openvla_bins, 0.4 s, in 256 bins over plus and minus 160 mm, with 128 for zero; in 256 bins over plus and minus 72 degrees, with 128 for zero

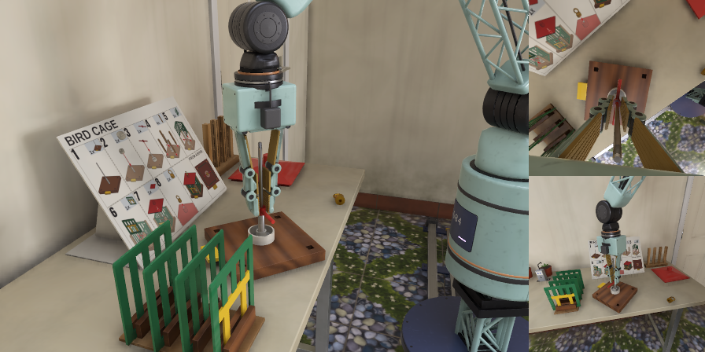R -7 52 850, 1 93 37, 91 -17 38, 19. Base. Camera 475, -1 -93 -37

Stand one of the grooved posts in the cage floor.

128 128 128 128 128 128 55 128 128 128
